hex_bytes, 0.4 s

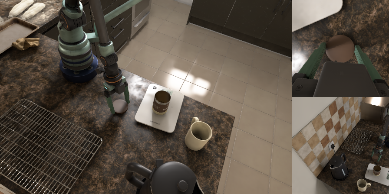R -47 698 475, 16 97 -17, -72 0 -69, 70. Camera 1628, 7 80 60, 100 -9 0

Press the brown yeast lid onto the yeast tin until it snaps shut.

9B87184F582A80774940C
